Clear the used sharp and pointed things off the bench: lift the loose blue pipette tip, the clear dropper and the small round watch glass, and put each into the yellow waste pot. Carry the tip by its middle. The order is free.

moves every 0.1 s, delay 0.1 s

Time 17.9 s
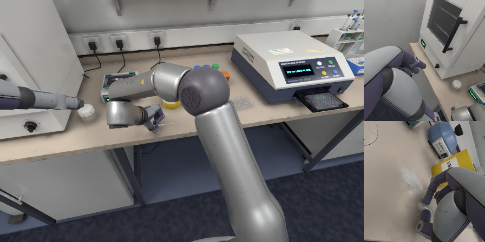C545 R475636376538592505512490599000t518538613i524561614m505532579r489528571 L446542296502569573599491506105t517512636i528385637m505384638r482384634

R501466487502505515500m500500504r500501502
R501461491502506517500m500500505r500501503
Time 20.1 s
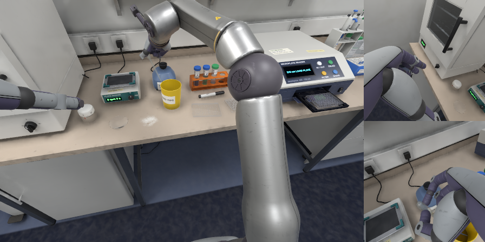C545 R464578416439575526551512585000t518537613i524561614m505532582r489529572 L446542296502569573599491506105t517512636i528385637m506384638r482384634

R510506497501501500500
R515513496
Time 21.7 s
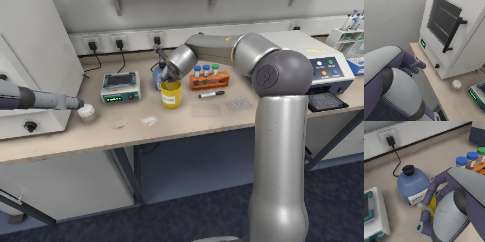C545 R477604414439574527551511585000t517537613i524561614m506533586r489528576 L446542296502569573599491506105t517512636i528385637m506384638r482384634

Rt500499500i500501500
Rt500498501i500502500
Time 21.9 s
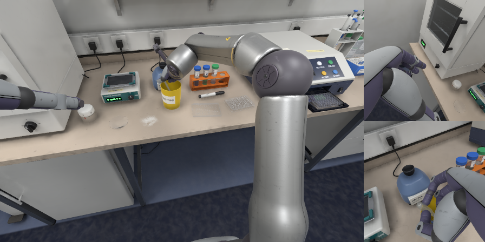C545 R477603414439574527551511585000t517537613i524561614m506533586r489528576 L446542296502569573599491506105t517512636i528385637m505384638r482384634

Rt500497501i500502499
Rt500497500i500503500
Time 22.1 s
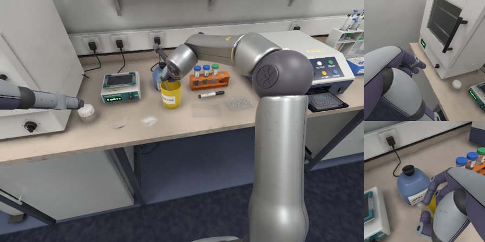C545 R477603414439574527551511585000t517535613i524563614m506533586r489528576 L446542296502569573599491506105t517512636i528385637m505384638r482384634

Rt500493499i501509500m500501506r500501506
Rt500495499i501509500m500502509r500501509
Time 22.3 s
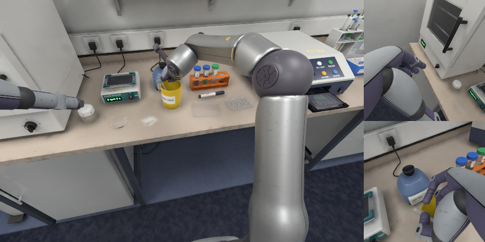C545 R477603414439574527551511585000t517533613i524565614m505533587r489528576 L446542296502569573599491506105t517512636i528385637m506384638r482384634

Rm500502509r500502509
Ri500502500m500502506r500501506
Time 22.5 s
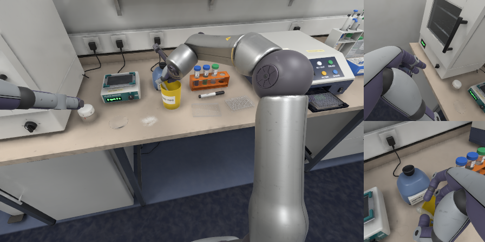C545 R477603414439574527551511585008t517529613i525572614m505535595r489530584 L446542296502569573599491506105t517512636i528385637m505384638r482384634

hold
R500499500
R501496499m500501501r500501501
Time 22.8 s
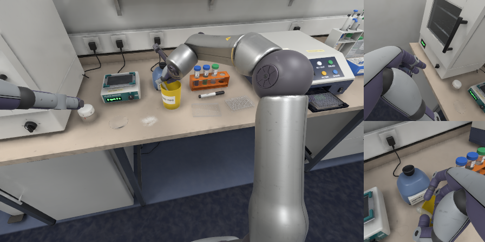C545 R477603414439574527551511585009t517529613i525573614m505536598r489530587 L446542296502569573599491506105t517512636i528385637m506384638r482384634

R504489498499499499500
R502486494499498496500
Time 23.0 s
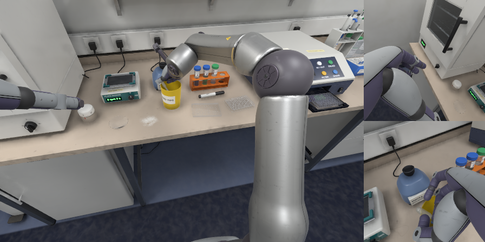C545 R477603414439574527551511585009t517529613i525573614m506536598r489530587 L446542296502569573599491506105t517512636i528385637m506384638r482384634

R492488487498496492500
R478493480498494489500
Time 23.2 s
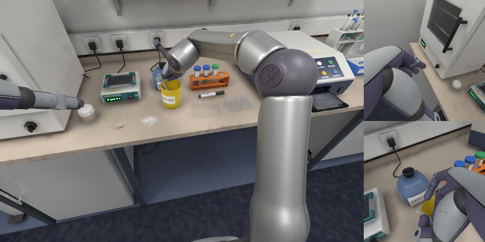C545 R478600413441576526550511586009t517529613i525573614m506537598r489531588 L446542296502569573599491506105t517512636i528385637m505384638r482384634

R467502476497494488500
R460509475497494487500
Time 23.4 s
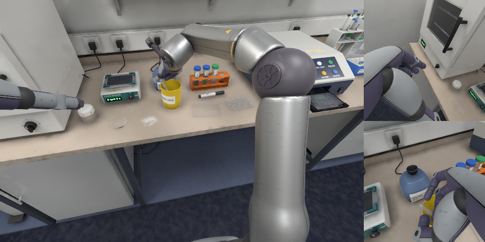C545 R472598407448583521547507588009t517529613i525573614m506537598r489531588 L446542296502569573599491506105t517512636i528385637m506384638r482384634

R458511475497494487500
R458511474497494487500
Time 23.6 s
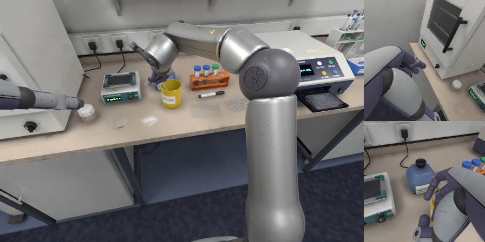C545 R463601401455588517543505590009t517529613i525573614m505537598r489531588 L446542296502569573599491506105t517512636i528385637m505384638r482384634

R458511474497493487500
R458511475497493487500
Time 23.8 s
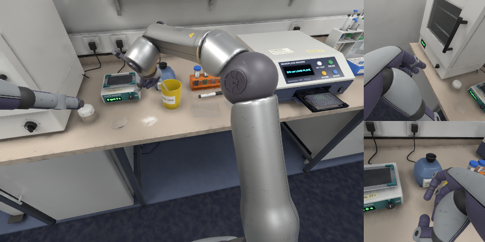C545 R457603397461591514541503591009t517529613i525573614m506537598r489531588 L446542296502569573599491506105t517512636i528385637m506384638r482384634

R458511475497494487500
R459513475497494487500
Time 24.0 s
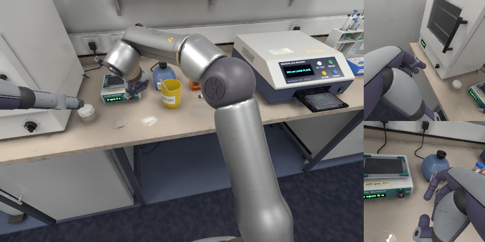C545 R448605391470595510536502593009t517529613i525573614m506537598r489531588 L446542296502569573599491506105t517512636i528385637m506384638r482384634

R461517476497493487500
R468523481497494488500
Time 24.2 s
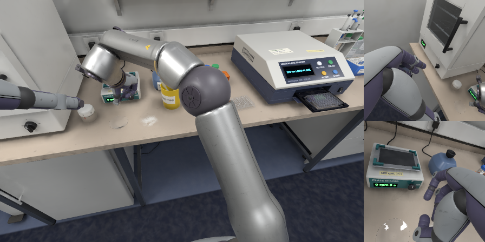C545 R439608385480598506532501595009t517529613i525573614m506537598r489531588 L446542296502569573599491506105t517512636i528385637m505384638r482384634

R481534489498495491500
R494538497499497494500
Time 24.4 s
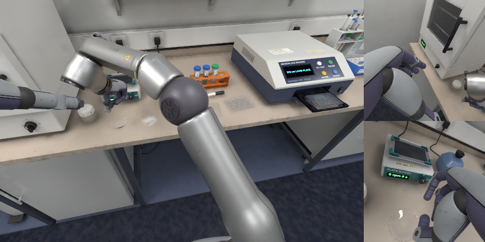C545 R432613381489599503527500596009t517529613i525573614m505537598r489531588 L446542296502569573599491506105t517512636i528385637m506384638r482384634

R499533500499498496500
R500524500499498497500
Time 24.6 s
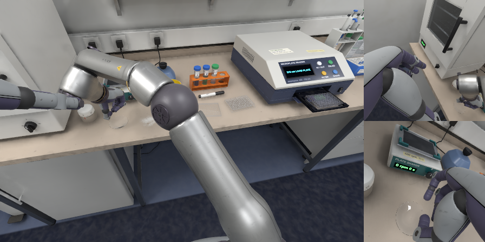C545 R430623380495600502524500597009t517529613i525573614m505537598r489531588 L446542296502569573599491506105t517512636i528385637m506384638r482384634

R501511501
R500503500
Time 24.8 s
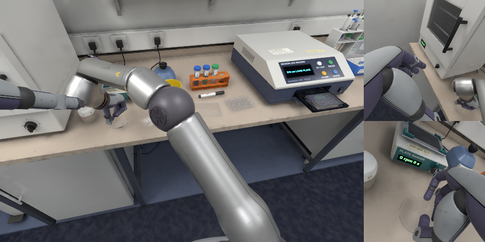C545 R430627380496600501523500597009t517529613i525573614m505537598r489531588 L446542296502569573599491506105t517512636i528385637m506384638r482384634

hold
hold
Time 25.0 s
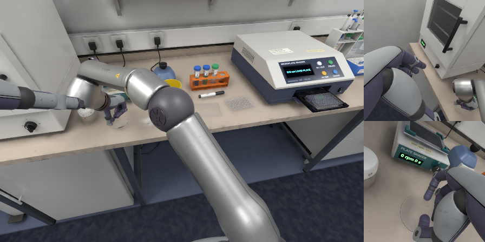C545 R430628380496600501523500597009t517529613i525573614m505537598r489531588 L446542296502569573599491506105t517512636i528385637m505384638r482384634

Rt500500501i500501502
Rt502496509i500507512m500505509
Rt503485519i501522522m500524527
Rt501471521i503535520m500554537
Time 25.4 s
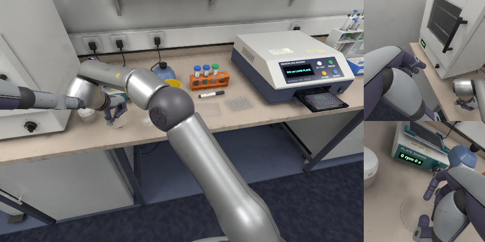C545 R430628380496600501523500597012t517528616i525575619m505538601r489531588 L446542296502569573599491506105t517512636i528385637m505384638r482384634

Rt498467513i503532509m500561528
Rt499476504m500544511
